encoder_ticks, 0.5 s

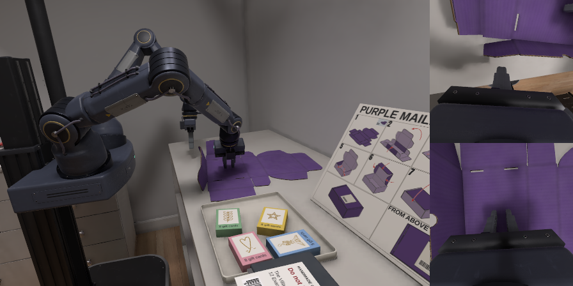R joints 14 65 30 84 -33 37 -60, 547 -31 18, 4 47 -88, 100 -9 0, 20. L joints -1 39 6 110 -23 38 19, 415 131 67, -7 -16 -98, -9 -98 17, 0. Torso joints 510. Base. Camera 355 -976 387, 14 95 -28, 98 -17 -8
2212,2786,2392,2999,1677,2467,1366,20,2039,2492,2113,3305,1789,2479,2269,0,510,0,0,2048

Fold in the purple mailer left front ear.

2210,2797,2386,2996,1673,2463,1366,20,2065,2556,2111,3234,1781,2484,2230,0,509,0,0,2048
